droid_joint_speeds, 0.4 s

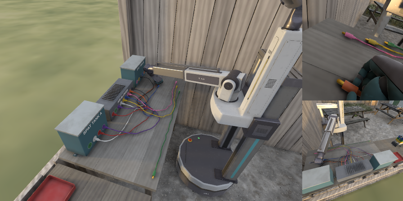R joints 26 79 297 -24 -107 170, 623 -394 -3, 1 -32 -95, -98 19 -7, 0, tips 17 35 103, 19 59 102, 6 34 82, -8 30 74, -17 31 66. Torso joints 662. Base. Camera 410 1046 902, 15 -77 -62, -98 -21 2

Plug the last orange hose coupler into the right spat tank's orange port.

[-0.04, 0.10, -0.049, -0.22, 0.14, -0.46, 1.00, -0.003, -0.021, 0.019, -0.006, 0.020, 0.020, 0.003, -0.004, -0.012, 0.001, -0.003, -0.011, 0.001, -0.003, -0.013, 0.000, 0.000, 0.000, 0.000]
